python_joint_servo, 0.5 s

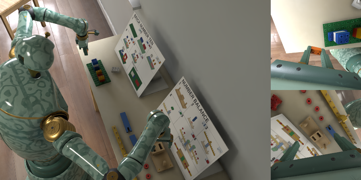R joints 123 78 -107 109 -121 110 -59, 455 -418 165, 1 0 -100, -81 58 0, 110. L joints 117 72 -116 114 114 -90 39, 456 368 78, 2 1 -100, -49 -87 -1, 31. Torso joints 225. Base. Camera 94 -888 1374, 29 52 -80, 86 -51 -2
right.servo_j([2.147, 1.360, -1.867, 1.907, -2.115, 1.927, -1.037])
right.gripper.move(0.110)
left.servo_j([2.033, 1.250, -2.032, 1.987, 1.985, -1.567, 0.680])
left.gripper.move(0.031)
torso.move(0.225)
base.move(0.000, 0.000, 0.000)

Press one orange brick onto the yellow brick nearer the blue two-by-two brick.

right.servo_j([2.155, 1.362, -1.864, 1.910, -2.117, 1.937, -1.041])
left.servo_j([2.078, 1.021, -1.970, 2.069, 2.093, -1.621, 0.316])
left.gripper.move(0.021)
torso.move(0.223)
